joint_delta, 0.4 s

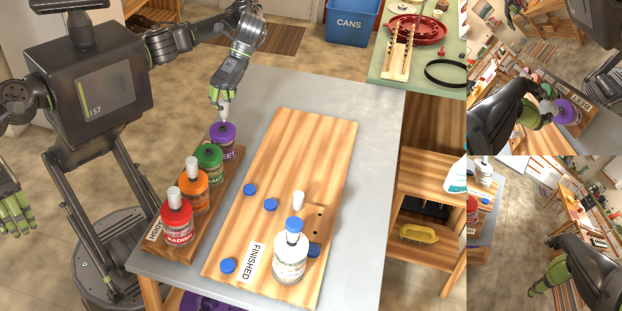R joints 53 83 -12 128 87 -98 39, 358 -351 281, 0 0 -100, 100 0 0, 96, tips 15 -12 123, 21 106 124, 4 106 125, -13 107 122, -28 104 102. L joints 112 85 -88 127 128 -78 -36, 298 250 231, 1 0 -100, -16 99 0, 25, tips 14 -26 124, 24 -65 125, 6 -66 125, -10 -43 56, -22 -42 51. Torso joints 376. Base. Camera 1112 -414 991, -56 48 -68, 65 76 0

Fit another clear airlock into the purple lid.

L495485497513477508519485t501484496i499508498m500509497r500501501l500500500 B500500500
